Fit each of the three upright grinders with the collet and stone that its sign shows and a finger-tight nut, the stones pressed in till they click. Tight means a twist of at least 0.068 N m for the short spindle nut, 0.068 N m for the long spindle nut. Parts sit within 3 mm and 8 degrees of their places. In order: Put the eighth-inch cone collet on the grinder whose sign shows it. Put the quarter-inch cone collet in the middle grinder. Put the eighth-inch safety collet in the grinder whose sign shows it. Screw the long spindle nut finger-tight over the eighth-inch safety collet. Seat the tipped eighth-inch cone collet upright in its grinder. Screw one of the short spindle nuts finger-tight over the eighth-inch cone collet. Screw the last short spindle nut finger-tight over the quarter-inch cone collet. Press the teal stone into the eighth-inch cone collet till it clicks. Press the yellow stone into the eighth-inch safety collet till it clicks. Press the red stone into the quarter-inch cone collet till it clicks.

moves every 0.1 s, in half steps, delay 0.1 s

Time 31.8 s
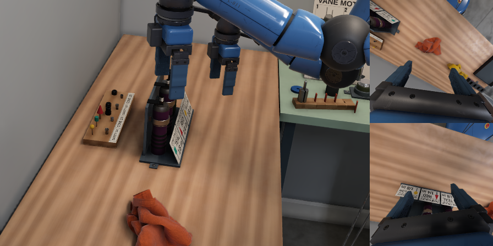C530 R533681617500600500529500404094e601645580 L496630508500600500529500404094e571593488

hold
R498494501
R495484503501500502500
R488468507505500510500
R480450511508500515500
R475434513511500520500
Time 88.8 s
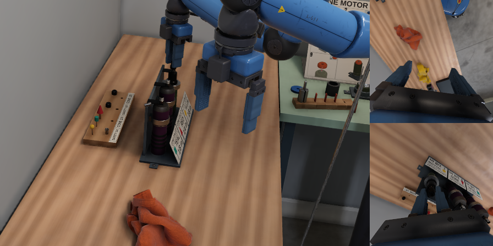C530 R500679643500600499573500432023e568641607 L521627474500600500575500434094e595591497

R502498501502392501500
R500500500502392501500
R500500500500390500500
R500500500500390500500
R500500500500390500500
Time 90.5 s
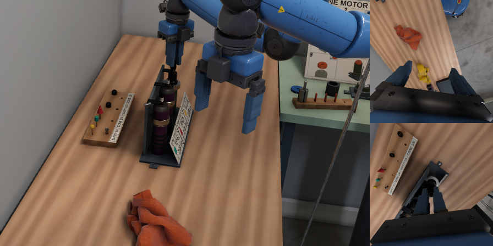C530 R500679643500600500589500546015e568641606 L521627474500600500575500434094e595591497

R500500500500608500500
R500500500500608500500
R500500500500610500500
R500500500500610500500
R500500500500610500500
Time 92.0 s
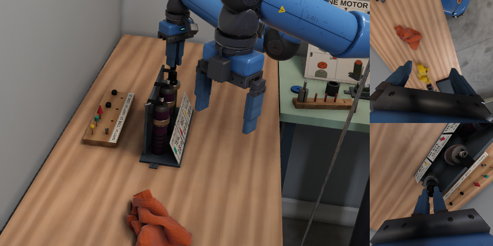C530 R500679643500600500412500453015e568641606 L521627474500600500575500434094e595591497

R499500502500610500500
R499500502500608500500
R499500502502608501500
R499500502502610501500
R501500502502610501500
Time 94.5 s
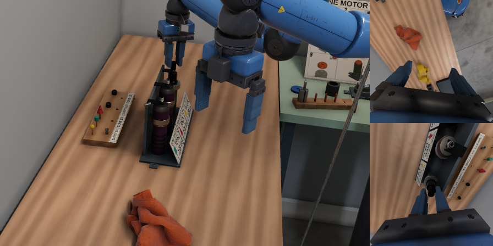C530 R500680643500600500418500442023e568641606 L521627474500600500575500434094e595591497

R502500501501392498500
R500500500501392498500
R500500500500390500500
R500500500500390500500
R500498500500392500500
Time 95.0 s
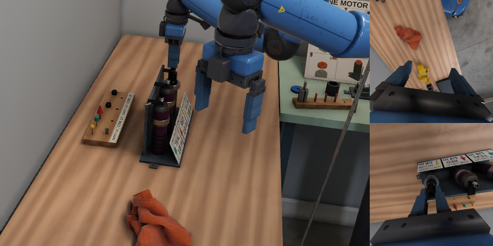C530 R500680643500600500509500400023e568641606 L521627474500600500575500434094e595591497

R500498500500392500500
R502500501500390500500
R502500501500390500500
R500500500500392500500
R500500500500392500500
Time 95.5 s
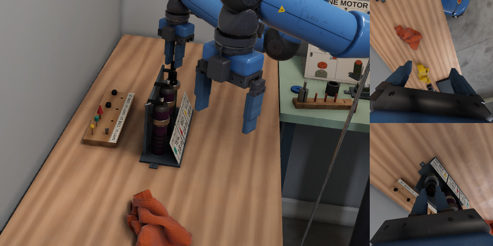C530 R500679643500600500591500458023e568641606 L521627474500600500575500434094e595591497

R500498500500390500500
R500498500500390500500
R500500500500392500500
R502500501500396500486
R502498501500424500500
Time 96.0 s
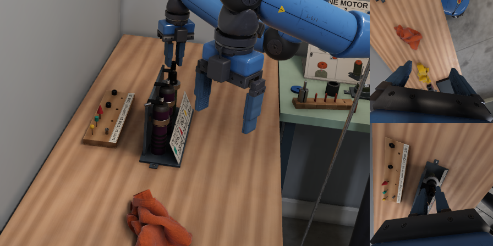C530 R500680643500600500582500557023e568641607 L521627474500600500575500434094e595591497

R500500500500456500500
R500500500500480500500
hold
hold
R500500500500500500494
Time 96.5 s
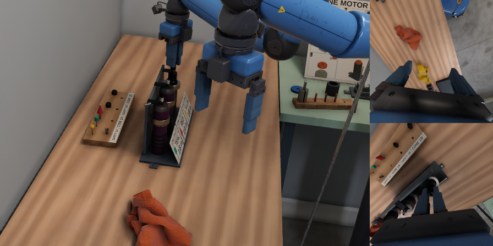C530 R500679643500600500562500579014e568641607 L521627474500600500575500434094e595591497

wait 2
R502500501500544500500
R502500501500588500500
R502500501500604500500
R500500500500608500500
R500500500500610500500
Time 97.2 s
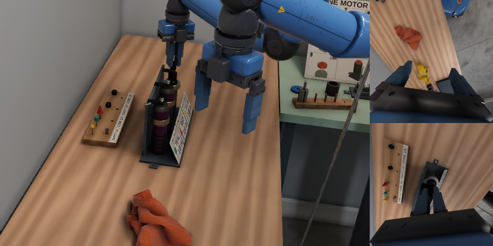C530 R500679643500600500599500517014e568641607 L521627474500600500575500434094e595591497

R500500500500610500500
R500500500500608500500
R500500500500608500500
R500500500500610500500
R500500500500610500500
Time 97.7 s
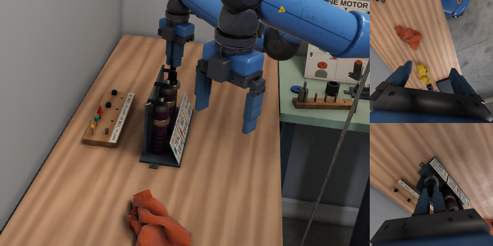C530 R500679643500600500564500423014e568641606 L521627474500600500575500434094e595591497

R499500502500610500500
R499500502500610500500
R499500502500608500500
R499500502500608500500
R499500502500610500500
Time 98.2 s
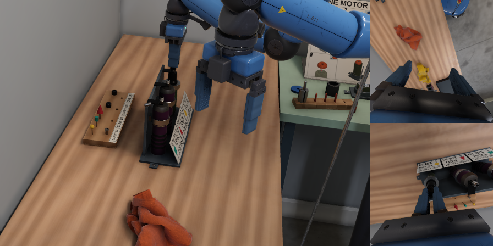C530 R500680643500600500465500406014e568641606 L521627474500600500575500434094e595591497

R499500502500610500500
R499500502500608500500
R499500502500610500500
R499500502500610500500
R499500502502610501500
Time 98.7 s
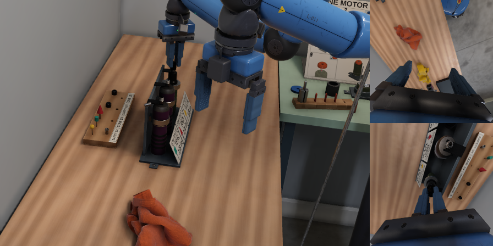C530 R500680643500600500401500483014e568641606 L521627474500600500575500434094e595591497

R499500502502608501500
R499500502500608500500
R501500502500610500500
R501500502500610500500
R501500502500608500500
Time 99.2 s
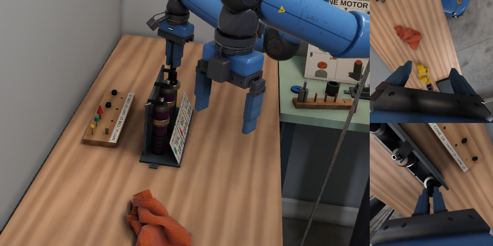C530 R500680643500600500436500577014e568641606 L521627474500600500575500434094e595591497

R501500502502608501500
R501500502502610501500
R501500502500604500510
R501500502500576500509
R501500502500538500500
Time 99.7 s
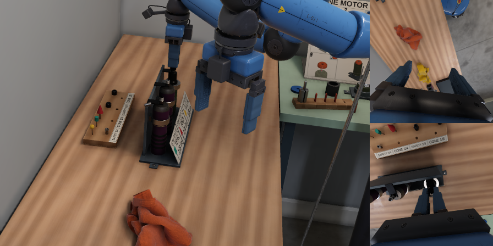C530 R500680643500600500524500597014e568641606 L521627474500600500575500434094e595591497

R502500501500476500500
R500500500500422500500
R500500500500398500500
R500500500502392501500
R500500500502390501500
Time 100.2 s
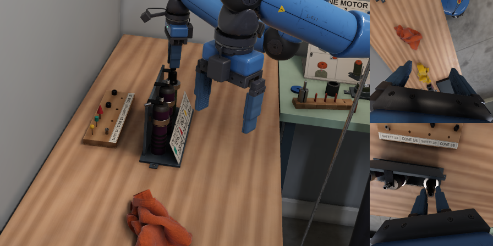C530 R500680644500600500460500592023e568641606 L521627474500600500575500434094e595591497

R501498498500390500500
R500498500500392500500
R502500501500392500500
R502500501501390498500
R500500500501390498500
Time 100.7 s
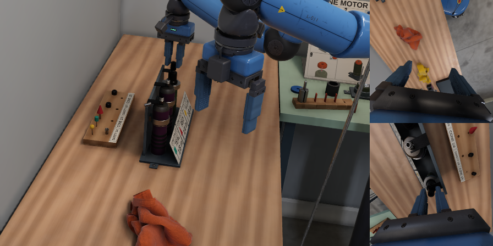C530 R500680643500600500401500511023e568641606 L521627474500600500575500434094e595591497

R500500500500392500500
R500500500500392500500
R500498500500390500500
R500498500500390500500
R502500501500390500500
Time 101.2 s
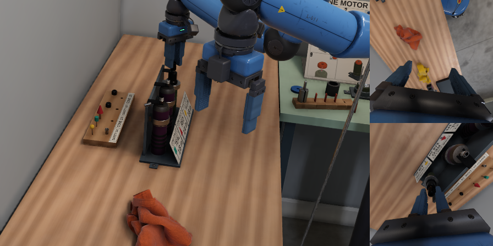C530 R500680643500600500440500420023e568641606 L521627474500600500575500434094e595591497

R502500501501392498500
R500500500501392498500
R500500500500390500500
R500498500500390500500
R500498500500392500500
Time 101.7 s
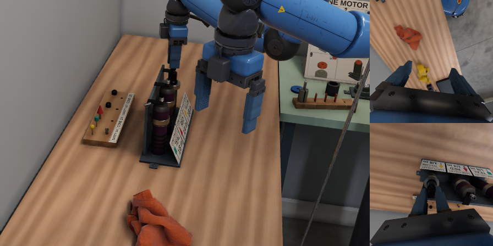C530 R500680643500600500539500408023e568641606 L521627474500600500575500434094e595591497

R500500500500390500500
R502500501500390500500
R502500501500392500500
R500498500500392500500
R500500500500390500500
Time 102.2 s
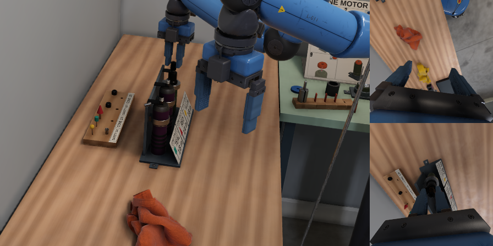C530 R500680644500600500599500488023e568641606 L521627474500600500575500434094e595591497

R500500500500390500500
R500500500500392500500
R500498500500396500486
R500498500500424500500
R500498500500456500500
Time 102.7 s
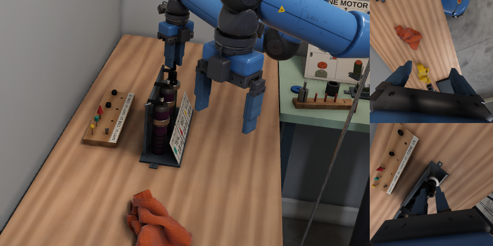C530 R500680644500600500568500573023e568641607 L521627474500600500575500434094e595591497

R500500500500480500500
R502500501
hold
hold
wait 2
R502500501500544500500
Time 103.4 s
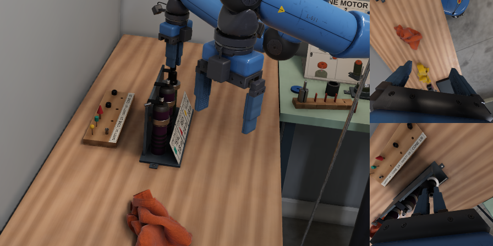C530 R500680643500600500562500579015e568641607 L521627474500600500575500434094e595591497

R502500501500588500500
R502500501500604500500
R500500500500608500500
R500500500500608500500
R500500500500608500500
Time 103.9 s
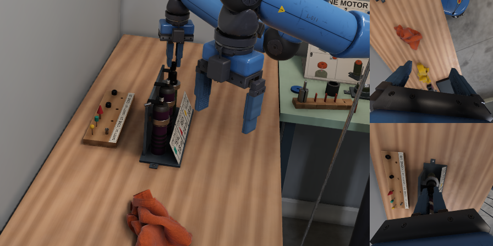C530 R500680644500600500600500496015e568641607 L521627474500600500575500434094e595591497

R500500500500610500500
R500500500500610500500
R500500500500608500500
R498500499500608500500
R498500499500610500500
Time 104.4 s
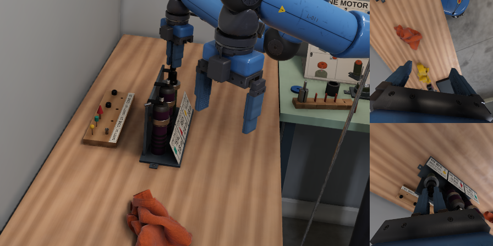C530 R500680643500600500546500411015e568641606 L521627474500600500575500434094e595591497

R498500501500610500500
R498500501500608500500
R498500501502608501500
R498500501502610501500
R498500501500610500500
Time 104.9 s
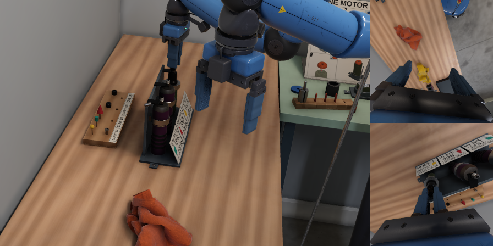C530 R500680643500600500447500415015e568641606 L521627474500600500575500434094e595591497

R497500503499610502500
R499500504501610502500
R499500504502608501500
R499500504500610500500
R499500504500610500500
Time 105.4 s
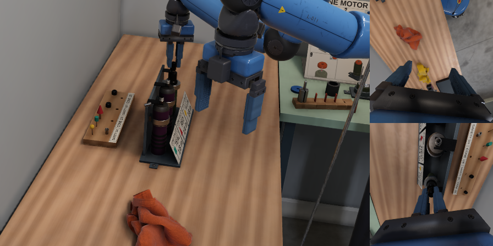C530 R500680643500600500400500504015e568641606 L521627474500600500575500434094e595591497

R499500504502608501500
R501500502502608501500
R501500502500610500500
R501500502500610500500
R501500502502610501500
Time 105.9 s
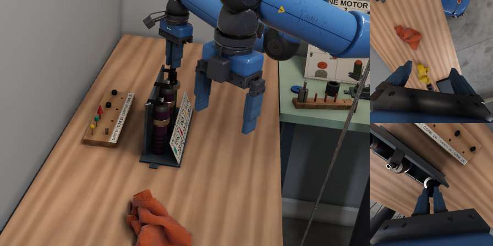C530 R500680643500600499453500588015e568641606 L521627474500600500575500434094e595591497

R501500502502608501500
R501500502500604500510
R501500502500576500508
R502500501500538500500
R502500501500478500500
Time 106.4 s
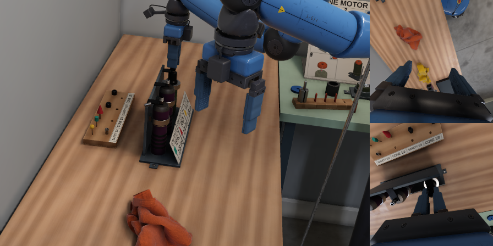C530 R500680643500600500528500596017e568641606 L521627474500600500575500434094e595591497

R502500501500424500500
R500500500500400500500
R500500500500392500500
R500498500500390500500
R500498500500390500500
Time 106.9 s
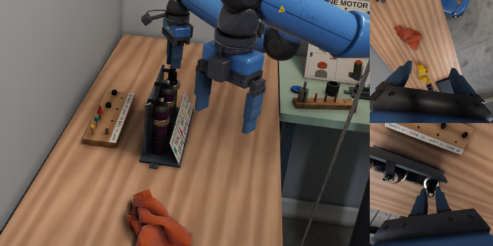C530 R500680643500600500443500582023e568641606 L521627474500600500575500434094e595591497

R500500500500392500500
R500500500500392500500
R502500501500390500500
R502498501500390500500
R500498500500392500500
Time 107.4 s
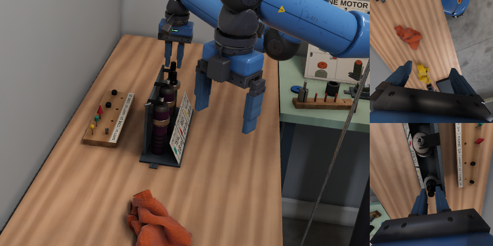C530 R500680643500600500400500492023e568641606 L521627474500600500575500434094e595591497

R500500500500392500500
R500500500500390500500
R500500500500390500500
R500500500500392500500
R500500500500392500500
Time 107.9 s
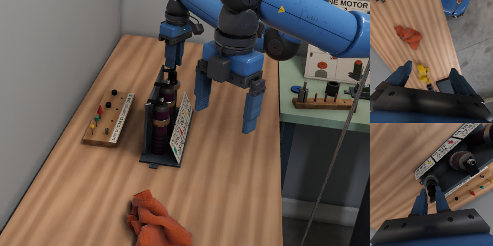C530 R500680643500600500457500410023e568641606 L521627474500600500575500434094e595591497

R502498501500390500500
R502498501500390500500
R500500500500392500500
R500500500500392500500
R500500500500390500500
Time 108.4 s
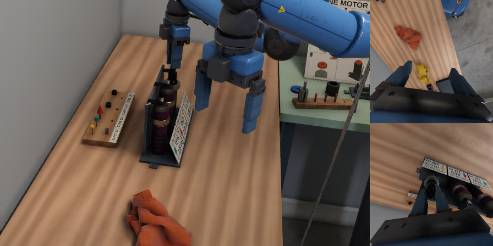C530 R500680643500600500556500417023e568641606 L521627474500600500575500434094e595591497

R500498500500390500500
R500498500500392500500
R500500500502392501500
R502500501502390501500
R502500501500396500486
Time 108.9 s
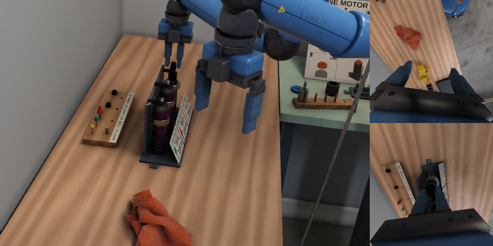C530 R500680644500600500600500508023e568641606 L521627474500600500575500434094e595591497

R500500500500424500500
R500498500500454500500
R500498500500480500500
hold
hold
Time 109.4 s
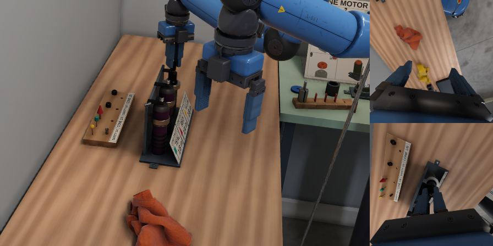C530 R500680643500600500589500546015e568641606 L521627474500600500575500434094e595591497

R500500500500500500493
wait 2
R500500500500536500500
R500500500500574500500
R500500500500594500500
R500500500500604500500
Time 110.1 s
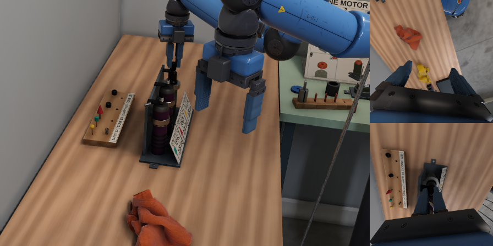C530 R500680644500600500600500501015e568641606 L521627474500600500575500434094e595591497

R500500500500608500500
R500500500500610500500
R500500500500610500500
R500500500500608500500
R498500499500610500500
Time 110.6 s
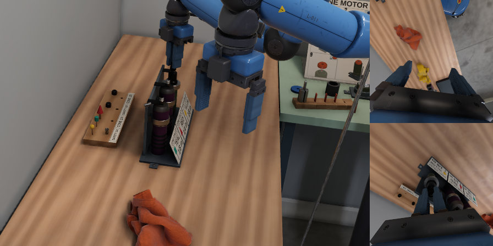C530 R500680643500600500552500414015e568641606 L521627474500600500575500434094e595591497

R498500501500610500500
R499500502500608500500
R499500502502608501500
R499500502502610501500
R502500501499610502500
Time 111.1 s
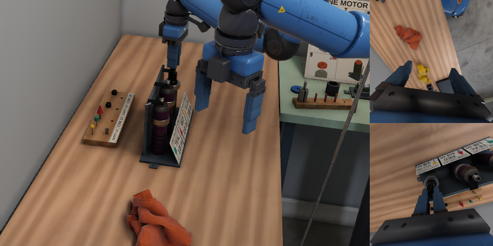C530 R500680643500600500452500412015e568641606 L521627474500600500575500434094e595591497

R502500501499612502500
R502500501500610500500
R500500500500598500500
R500500500500588500500
R500500500500580500500
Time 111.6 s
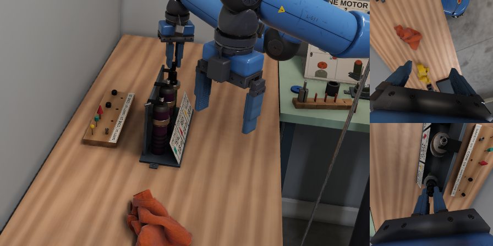C530 R500680644500600500401500490015e568641606 L521627474500600500575500434094e595591497

R500500500500568500500
R500500500500552500500
R500500500500536500500
R500500500500518500500
hold
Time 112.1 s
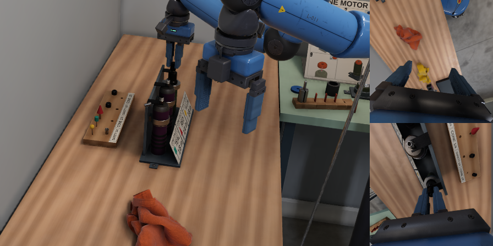C530 R500680643500600500405500532014e568641606 L521627474500600500575500434094e595591497

R500500500500502500500
hold
R500500500500502500512
hold
hold
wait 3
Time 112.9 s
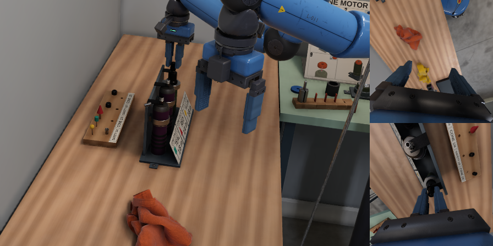C530 R500680643500600500405500533026e568641606 L521627474500600500575500434094e595591497

hold
hold
R500490500499502504500
R500480500498506506500
R499470498497512510500
R496462493495518515500
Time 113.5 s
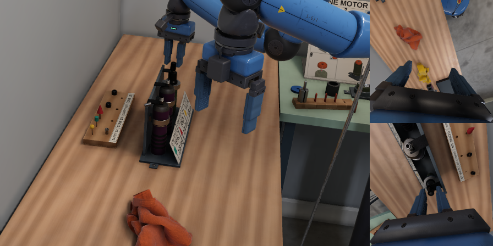C530 R500678643497600499407498536026e569641606 L521627474500600500575500434094e595591497

R493466481494522521500
R491476468493524523500
R486486450491526522500
R480492435489526522500
R477496424487524521500
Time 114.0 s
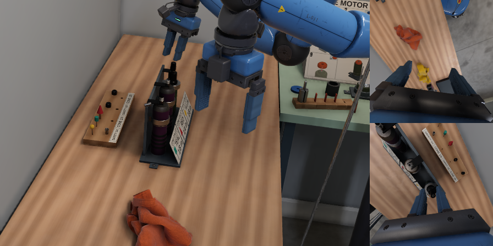C530 R497671634477597495419483557026e577643601 L521627474500600500575500434094e595591497

R476498420487524523491
R478498420485524523500
R478496420483524522500
R478496420483524522500
R480496421483522522500
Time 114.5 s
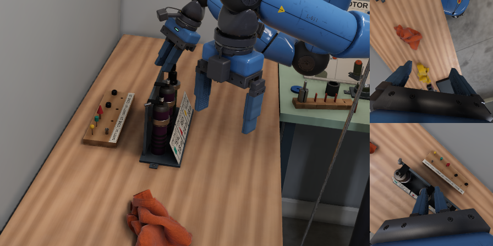C530 R490670612456589490439478576017e589645594 L521627474500600500575500434094e595591497

R479500423481522521500
R479504425481522521500
R482512434482518520500
R485518445483514516500
R488522457486510512500
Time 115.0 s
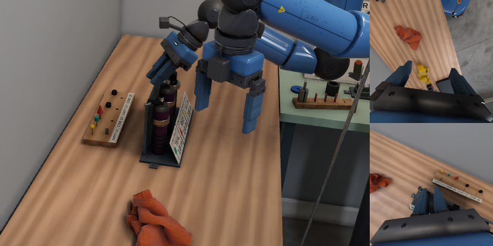C530 R485671592438577486459483590017e600645592 L521627474500600500575500434094e595591497

R493522469491508508500
R496516480
R498510487499500502500
hold
hold
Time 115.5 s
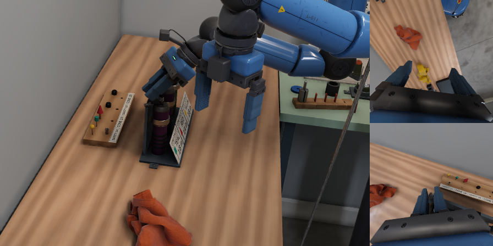C530 R484676585433573485465486592017e602645592 L521627474500600500575500434094e595591497

hold
hold
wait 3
R501508498508500502500
R501518496513498504500
R502520499515498507500
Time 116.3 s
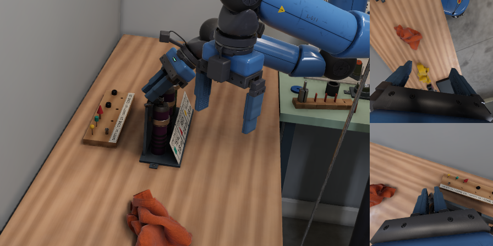C530 R484677585432573488464482592017e603645593 L521627474500600500575500434094e595591497

R502516501513500506500
R502512501508500502500
R501508502
hold
hold
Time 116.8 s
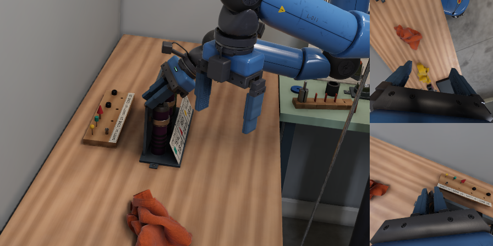C530 R484681585430571493465474590017e605645593 L521627474500600500575500434094e595591497

hold
R500500500500500500483
hold
hold
R500498500
hold
